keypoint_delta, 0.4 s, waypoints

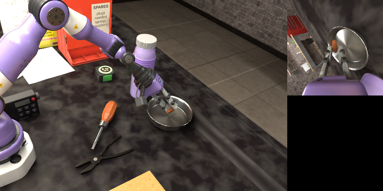R 142 503 571, 71 70 -11, -69 71 14, 14. Camera 575, 7 63 77, 99 -11 0

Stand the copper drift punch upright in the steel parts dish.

R494501498501498518523477495
